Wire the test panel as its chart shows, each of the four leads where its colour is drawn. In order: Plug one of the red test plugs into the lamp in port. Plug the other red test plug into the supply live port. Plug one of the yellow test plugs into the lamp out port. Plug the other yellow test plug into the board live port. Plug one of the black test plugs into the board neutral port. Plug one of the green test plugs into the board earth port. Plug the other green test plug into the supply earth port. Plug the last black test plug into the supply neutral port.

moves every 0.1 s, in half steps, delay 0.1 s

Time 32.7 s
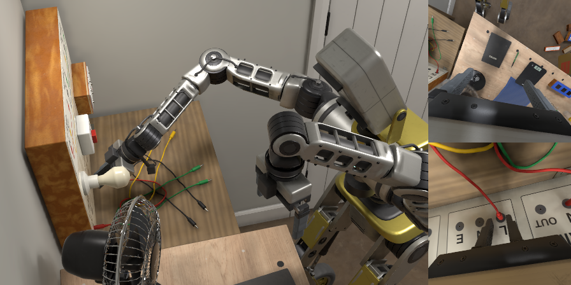C545 R409820527426566485520500402028e496763585 L528727423500600500550500413110e591707429

R523486517500530500500
R523488523500534500500
R523490530500536500500
R525492536500538500500
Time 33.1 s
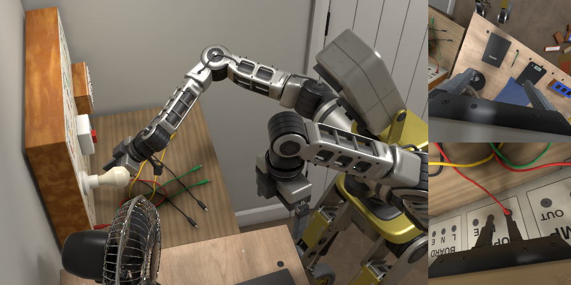C545 R415817531425566502497500400028e497761586 L528727423500600500550500413110e591707429

R526496541500538500500
R528498547500538500500
R529500551500538500500
R530500555500538500500e502492503
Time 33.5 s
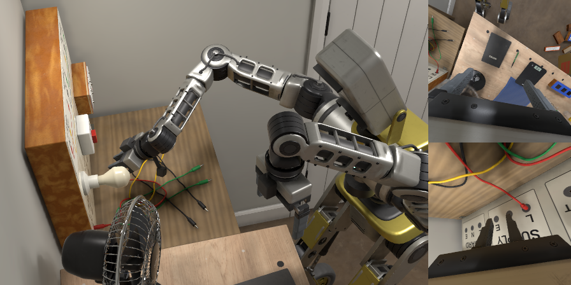C545 R421816541428566523469500405028e497761587 L528727423500600500550500413110e591707429

R531502557502538499500e504496509
R532504559502538499500e504500509
R532508561500538500500
R529506561500538500500
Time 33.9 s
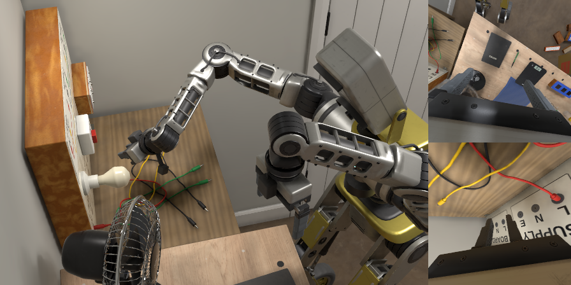C545 R427817554438566543443500418028e498760588 L528727423500600500550500413110e591707429

R531506560500538500500
R529508558500538500500
R528510557500536500500
R527512555500536500500
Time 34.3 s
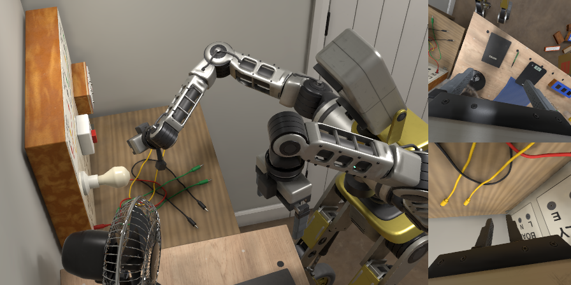C545 R434818566452565559422499437028e499762591 L528727423500600500550500413110e591707429

R527512552502538499500
R524512547502538499500e499502498
R522514541500538500500e496502495
R518514537500538500500e496504491 Le500500500
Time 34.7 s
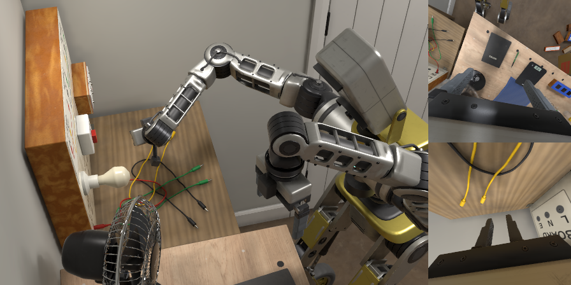C545 R439821578471565570408500462028e500763592 L528727423500600500550500413110e591707429

R516514531500538500500e492508486
R513514523500536500500e488510481
R511516517500536500500e487508477 Le500500500
R508520511500536500500
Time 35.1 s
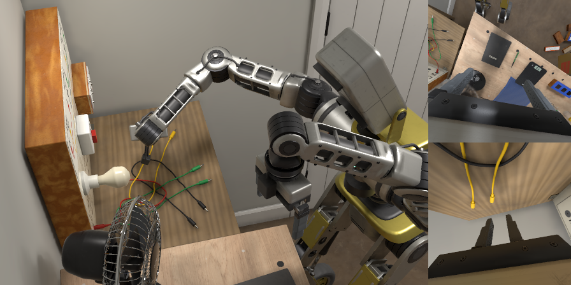C545 R443824584492565575401500489028e498765589 L528727423500600500550500413110e591706429

R506520508500534500500
R502518503500524500500
R501512502500516500500
R500506500
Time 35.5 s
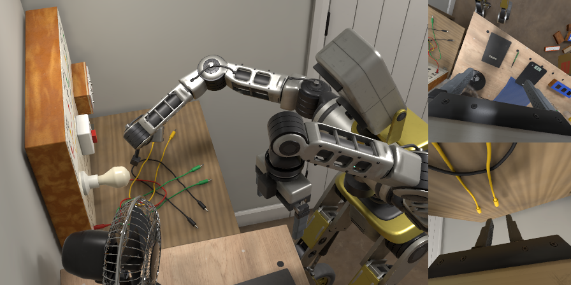C545 R444828585508565575401500511028e495768583 L528727423500600500550500413110e591707429

hold
hold
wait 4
R502512506500502500500
R503524510
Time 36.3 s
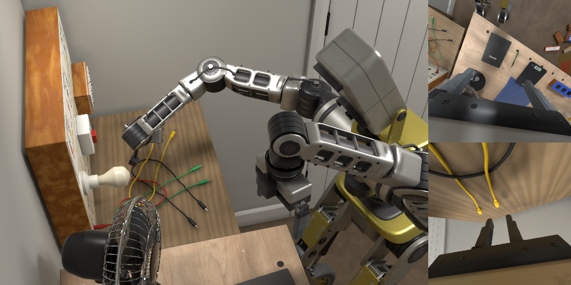C545 R444828585510565575401500513028e495768582 L528727423500600500550500413110e591707429

R503534518500504500500
R503540518
R504536515500502500500
R502526509
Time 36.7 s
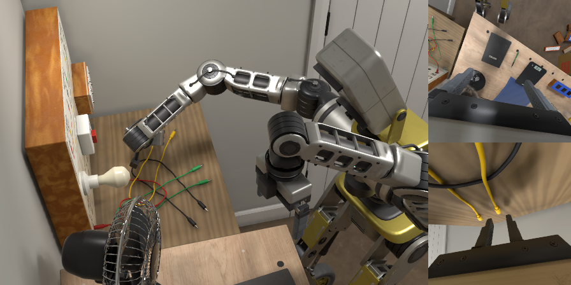C545 R445835588512565575401500515028e495771582 L528727423500600500550500413110e591707429

R499518506
R501512504
R500506503
R500502500
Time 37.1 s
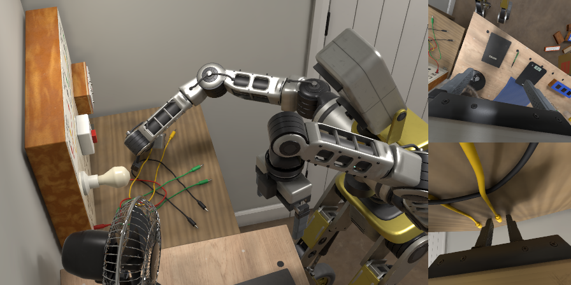C545 R445840590512565575401500516028e495774582 L528727423500600500550500413110e591707429

hold
hold
R500500500500500500472
hold
hold
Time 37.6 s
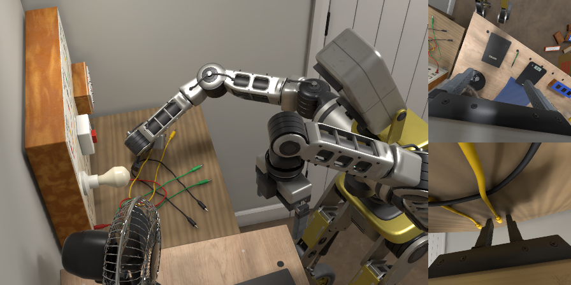C545 R445840590512565575401500516027e495774582 L528727423500600500550500413110e591707429

hold
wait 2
R500492500
R499482498498498501500
R499472496500490503500
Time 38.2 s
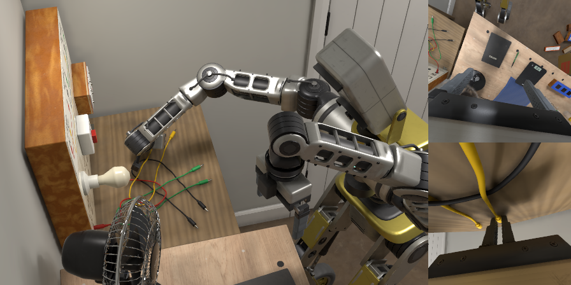C545 R445840590512565575401500516010e495773582 L528727423500600500550500413110e591707429

R498466491501482504500e508474524
R495464484500474507500e513472527
R495466476499468508500e516476531
R493468468499464508500
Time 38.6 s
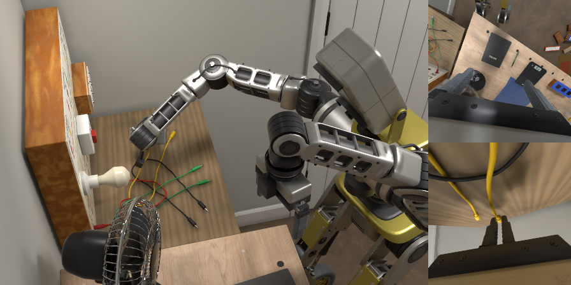C545 R444833588500566575400496503010e497769587 L528727423500600500550500413110e591706429

R490468460500464510500
R488470451500464510500
R488472444497464510500
R487474437496462508500
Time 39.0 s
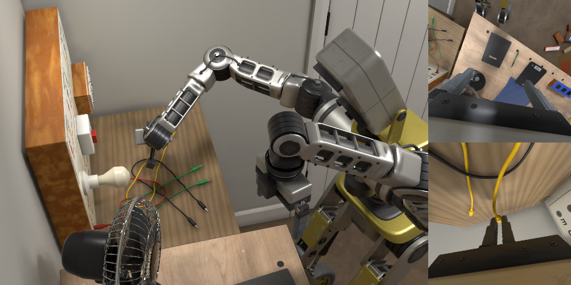C545 R442826579474565571404489476010e500765592 L528727423500600500550500413110e591707429

R485476431496462508500
R484478427494464509500
R482478423494464509500e496488491
R482480421494462509500e492486483
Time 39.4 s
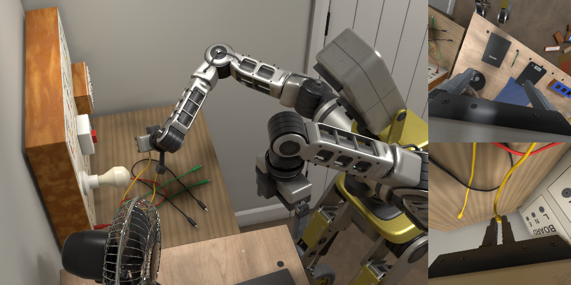C545 R439820565452565559415482450010e500764592 L528727423500600500550500413110e591707429

R482484418493462508500e492488483
R481486419493464508500
R480488417492464506500
R481490419492462506500
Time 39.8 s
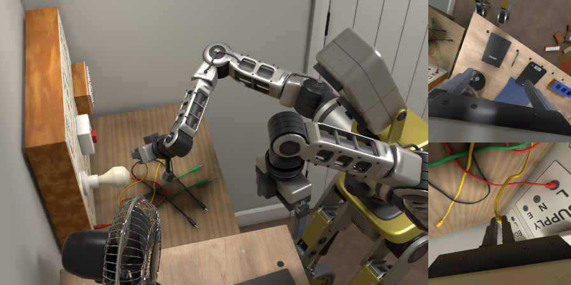C545 R435816547434563540434474430010e498761589 L528727423500600500550500413110e591707429

R482492421492462506500
R481494426491462504500
R481496429491462504500e498496494
R483500435491462504500
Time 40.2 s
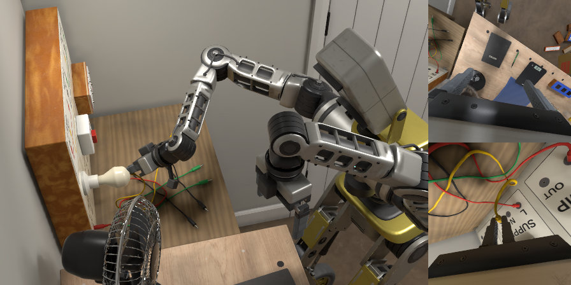C545 R431815530423562515457467416010e497761586 L528727423500600500550500413110e591707429

R484500439490464503500
R484504449490464503500
R484506457490462503500
R486510465488462501500
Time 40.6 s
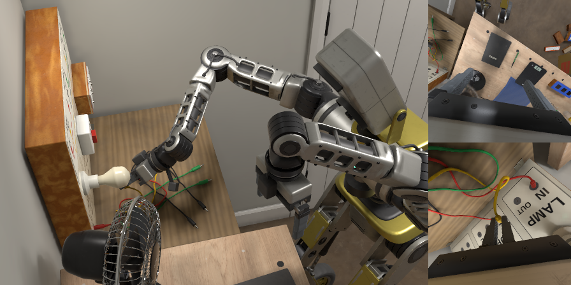C545 R427815516421560489482460410010e497762586 L528727423500600500550500413110e591707429

R485512474490464500500
R483510478492464499500e506500511
R482508483492466499500e504492505
R484502489492474499500e501494502
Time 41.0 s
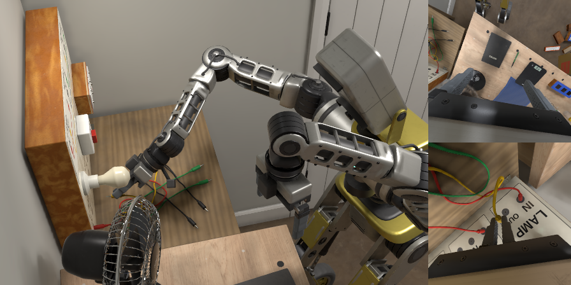C545 R424817510428558463507454412010e498763589 L528727423500600500550500413110e591707429

R489500496494484499500
R494500499
hold
R499500498500500500500
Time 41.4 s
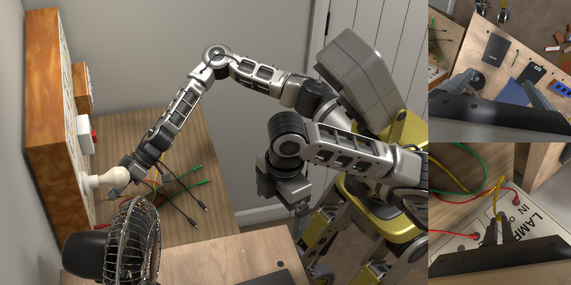C545 R421818509433557452519450415010e499762590 L528727423500600500550500413110e591707429

hold
R500500500
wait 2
R493510490
R485522484
